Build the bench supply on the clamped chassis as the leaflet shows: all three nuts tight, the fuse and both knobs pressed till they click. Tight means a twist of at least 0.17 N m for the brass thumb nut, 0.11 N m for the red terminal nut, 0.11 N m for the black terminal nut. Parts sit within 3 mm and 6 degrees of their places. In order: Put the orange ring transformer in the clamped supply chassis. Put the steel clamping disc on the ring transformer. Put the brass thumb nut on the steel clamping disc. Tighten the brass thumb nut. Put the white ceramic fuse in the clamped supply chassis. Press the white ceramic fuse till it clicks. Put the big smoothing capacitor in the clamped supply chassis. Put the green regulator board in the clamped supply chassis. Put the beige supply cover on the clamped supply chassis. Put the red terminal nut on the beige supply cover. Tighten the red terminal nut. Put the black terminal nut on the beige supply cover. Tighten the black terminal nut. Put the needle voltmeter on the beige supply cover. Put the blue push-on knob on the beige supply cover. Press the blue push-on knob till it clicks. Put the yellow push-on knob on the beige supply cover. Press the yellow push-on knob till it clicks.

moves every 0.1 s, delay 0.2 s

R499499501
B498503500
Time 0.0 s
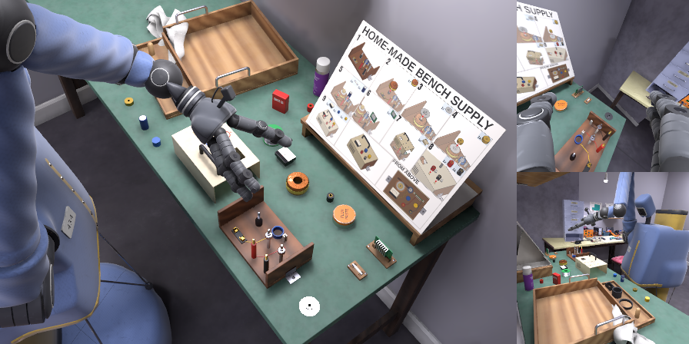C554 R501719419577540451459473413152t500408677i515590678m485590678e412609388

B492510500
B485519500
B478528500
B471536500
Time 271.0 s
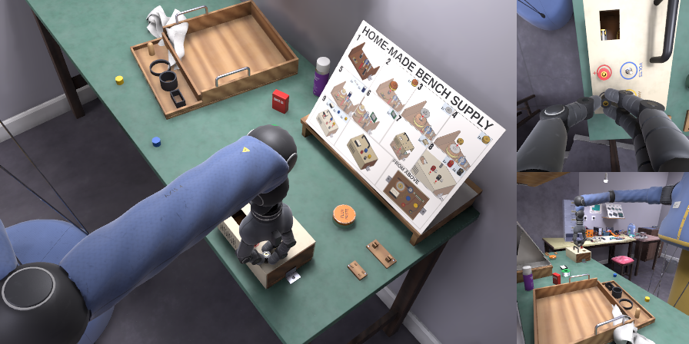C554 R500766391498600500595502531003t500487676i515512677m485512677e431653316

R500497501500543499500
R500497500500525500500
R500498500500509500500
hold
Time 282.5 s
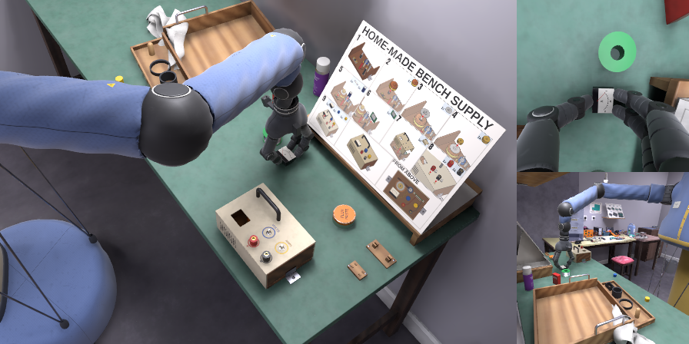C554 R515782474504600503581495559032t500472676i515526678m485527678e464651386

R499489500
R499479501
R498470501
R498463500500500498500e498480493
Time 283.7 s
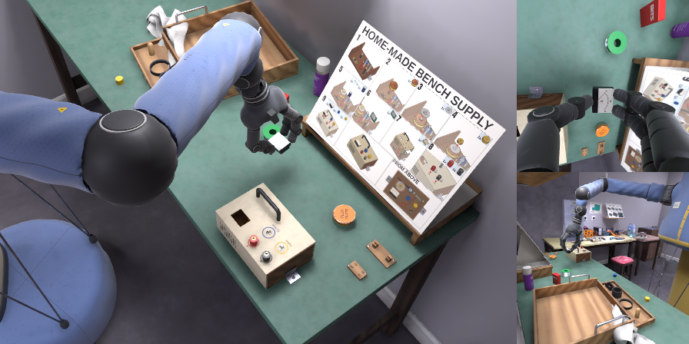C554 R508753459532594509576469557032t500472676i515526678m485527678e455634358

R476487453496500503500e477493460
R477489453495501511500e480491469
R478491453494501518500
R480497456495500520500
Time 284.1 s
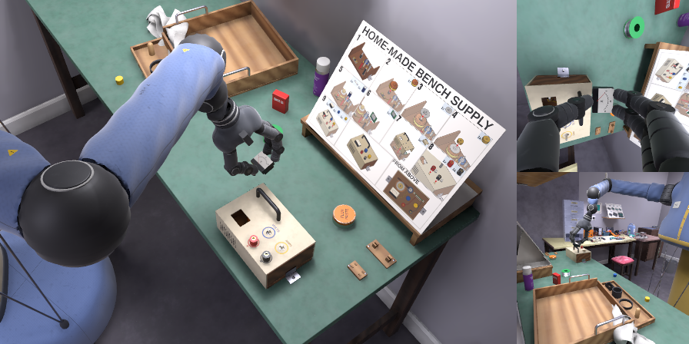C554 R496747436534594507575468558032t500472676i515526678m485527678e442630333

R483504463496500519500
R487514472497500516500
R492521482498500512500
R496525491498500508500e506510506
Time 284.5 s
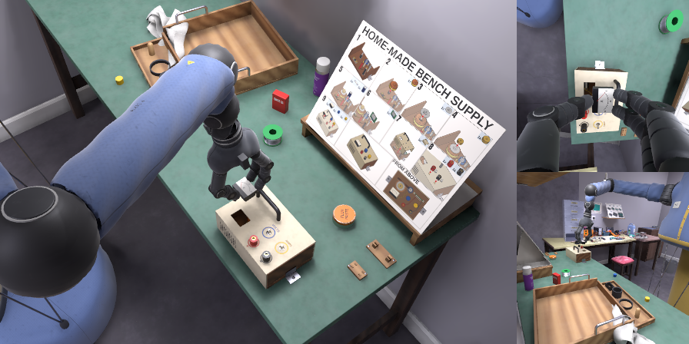C554 R488749420510599503580490559032t500472676i515526678m485527678e437631326

R498525497499500505500
R498519501
R498513501
hold
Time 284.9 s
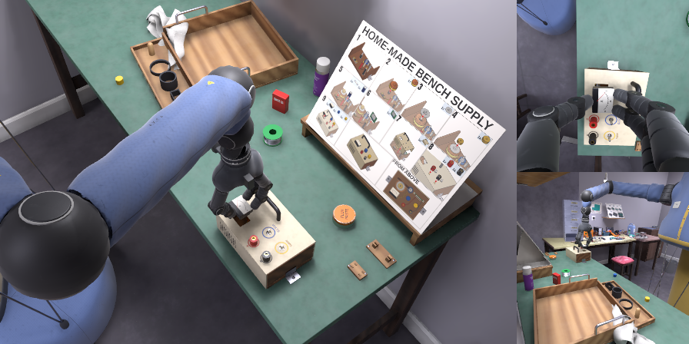C554 R487759418501600501581498559032t500472676i515526678m485527678e439634327

R499501500
hold
hold
hold
R498500500500501498500
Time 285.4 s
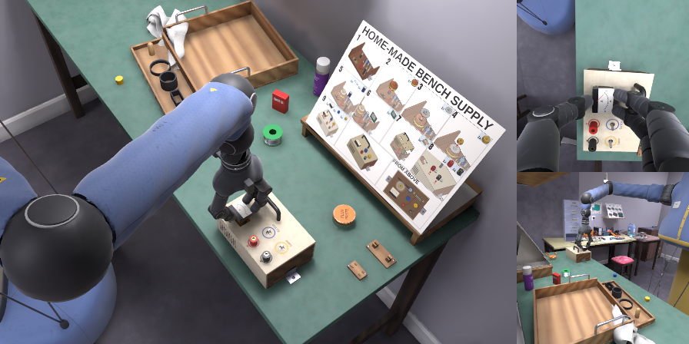C554 R487761418502600502581498559032t500472676i515526678m485527678e440636328

R498501499501502496500
R497501499501502497500
R498501500
R499502501
R500503501
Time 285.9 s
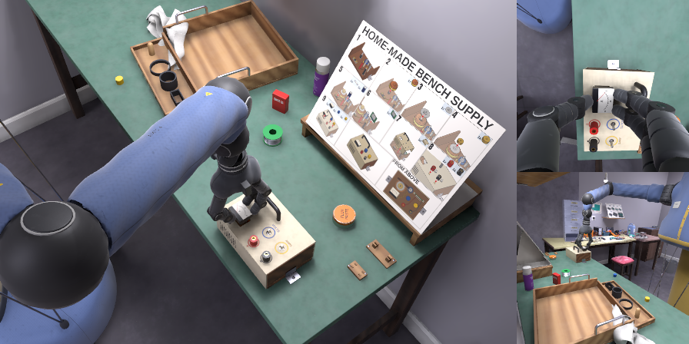C554 R487762417505600502582494557032t500472676i515526678m485527678e438637326

R499503501
R498503500
R498503500
R499504500
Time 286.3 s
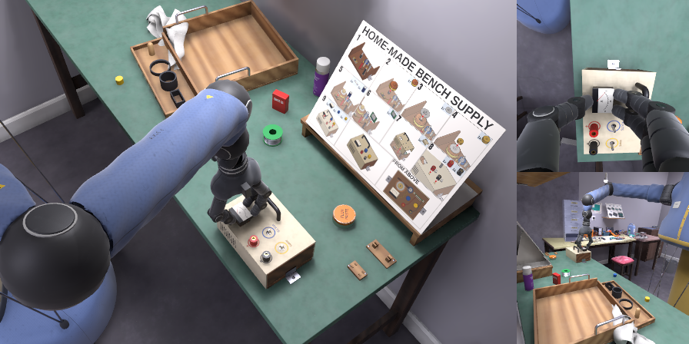C554 R487764417505600502582494557032t500472676i515526678m485527678e439638326

R499503501
R499502501
hold
hold
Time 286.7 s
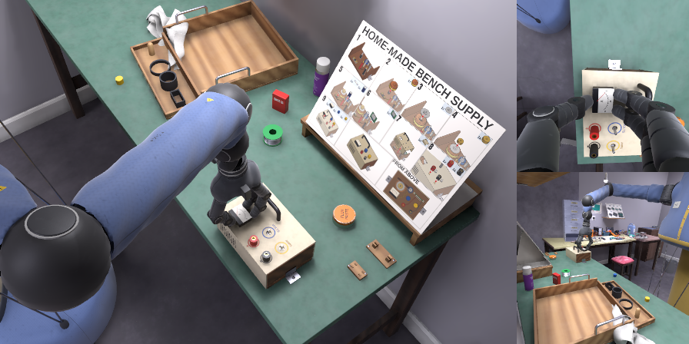C554 R487765417505600502582495557032t500472676i515526678m485527678e439639326

R499500501t500504499i500497499m500497499
R499498502t500499500i500499500m500499500
R499497502t500499500i500502500m500502500
R499497501t500498500i500503500m500503500
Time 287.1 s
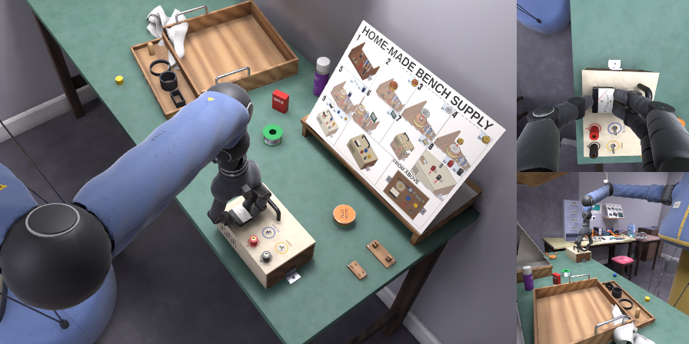C554 R487765417505600502582495557033t500472676i515526678m485527678e439639326

Rt500497500i500504500m500504500
Rt500496500i500505500m500504500
hold
hold
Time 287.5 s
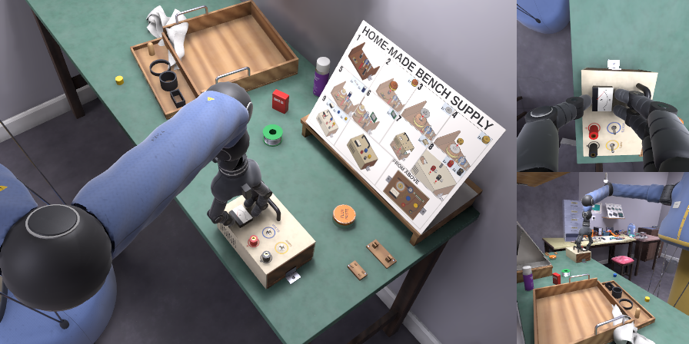C554 R487765417505600502582495557039t500469677i515530678m485530678e439639326

R497490502500499499500t500505500i500495500m500495500e498494498
R495483504500499497500t500505500
R491484510500498495500t500505500i500494500m500494500
R485490515500497494500t500503499i500497499m500497499
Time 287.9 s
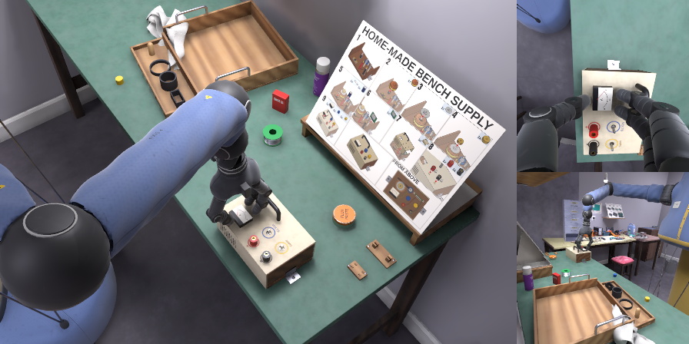C554 R487762418507600503581493558036t500470677i515529678m485529678e438636325

R481495521500495492500t500510497i500492498m500492498
R477498525501494489500t500501500i500499500m500499500
R470502531501491484500e505506506
R464504536502489481500e509508512
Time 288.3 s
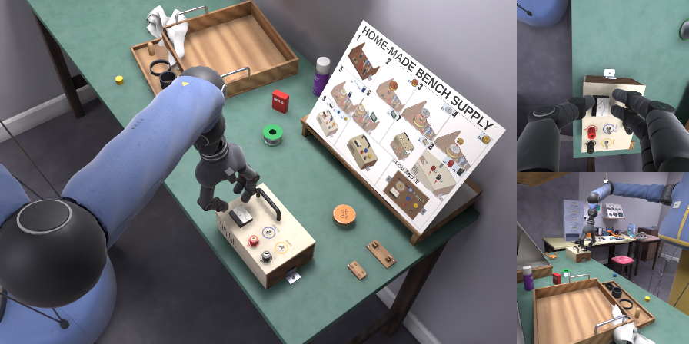C554 R480759426519598504576483563023t500477675i515523677m485523677e439636326

R461505540502487481500e513511518
R462506541501485483500e517514525
R462507541500484487500e520516531
R463507540499484492500e521514535
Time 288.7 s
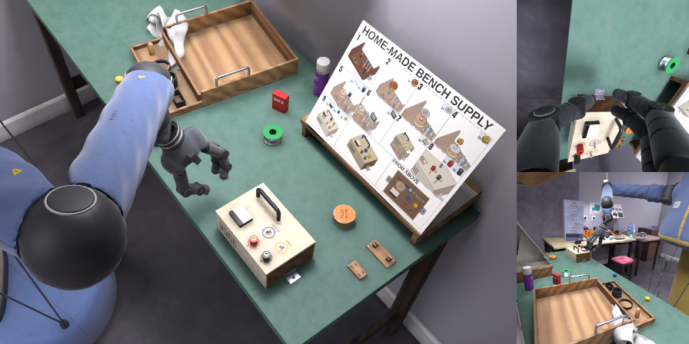C554 R466762442542590511556465575029t500473676i515525678m485525678e445639336

R463508540497484498500e519510538
R465506541496484504500e518504539
R466505541494484510500
R466506541492484514500
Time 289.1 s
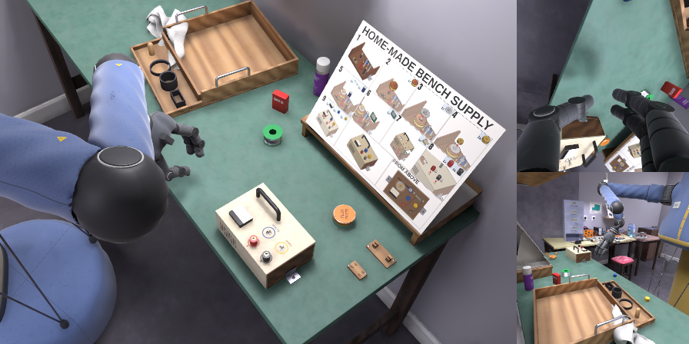C554 R453765457545588517538464586029t500473676i515525678m485525678e453642350

R466507541491485517500
R468507541491487518500e512499544
R470507537492489517500e510501544
R474508532493490514500e508504539
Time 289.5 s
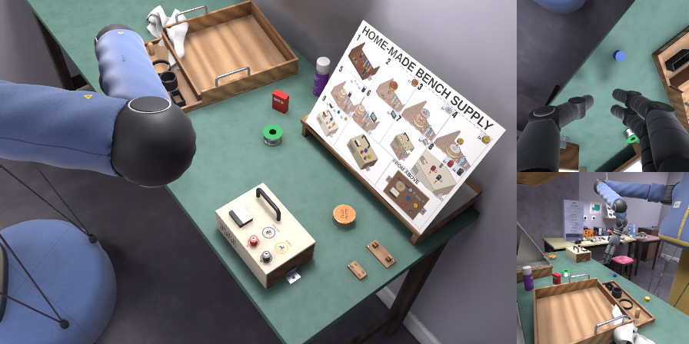C554 R439768474522596514523480595029t500473676i515525678m485525678e460642370

R480510525495493510500
R485513518497496507500
R492513509498498504500
R497511503
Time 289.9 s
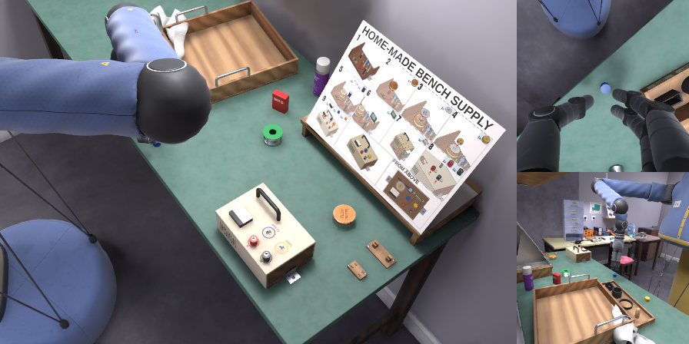C554 R428774487503600507513493599029t500473676i515525678m485525678e464644391

R499507501
hold
hold
hold
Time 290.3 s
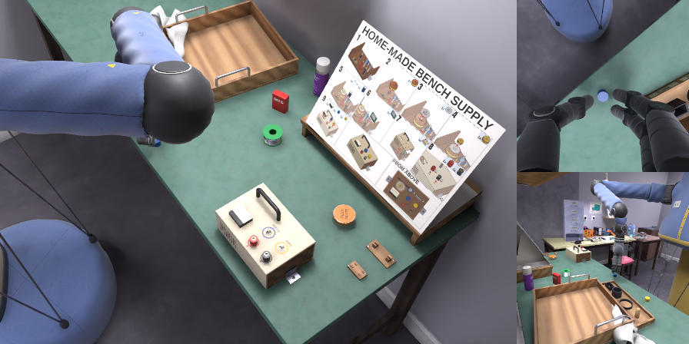C554 R428777488501600506512494599029t500473676i515525678m485525678e465647393

R499506500
R500513499
R500515499
R500512501
R499509501
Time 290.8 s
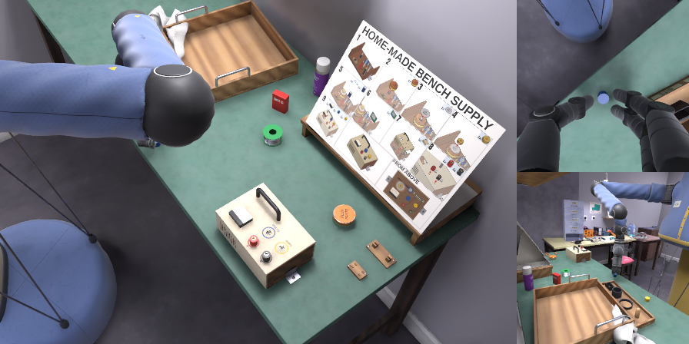C554 R428781487501600506512494599029t500473676i515525678m485525678e465651393

R498505501
R499502501
hold
hold
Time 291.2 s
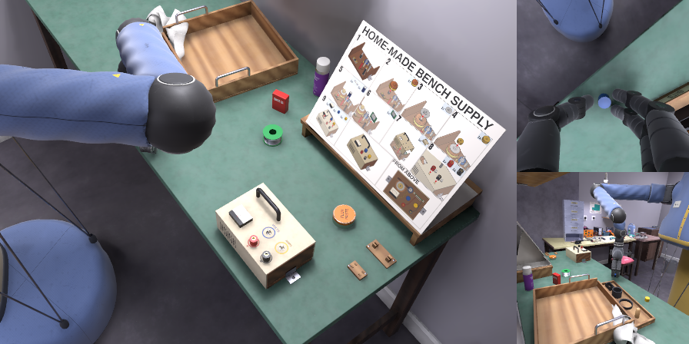C554 R428784487501600506512494599029t500473676i515525678m485525678e465653393

R499500501501500501500t500507501i500492500m500491500
Rt500511501i500488500m500488500
Rt500508500i500493500m500493500
Rt500504499i500497499m500497499
